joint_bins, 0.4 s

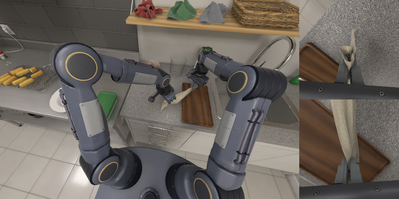R joints -17 47 -16 67 -9 70 55, 587 -173 91, -1 0 -100, 72 69 -1, 4. L joints -25 32 6 104 -18 39 -4, 444 -23 92, 16 -27 -95, 72 69 -8, 5. Torso joints 540. Base. Head 11 54. Camera 46 14 635, 58 12 -81, 20 -98 0

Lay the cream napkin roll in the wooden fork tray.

144 135 138 108 122 138 75 12 81 145 106 117 126 122 205 12 128 128 128 128 128 128
